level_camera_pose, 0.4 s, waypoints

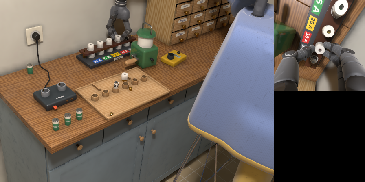R -19 867 1748, 0 100 -1, -89 0 46, 22, tips 0 -23 176, 15 22 178, -15 22 178. Camera 1817, 5 57 82, 100 -9 0
R495717687500600499411500546022t500500500i500500500m500500500

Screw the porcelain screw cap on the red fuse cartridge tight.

R495716687499600499401500514028t500498500i500503500m500502500
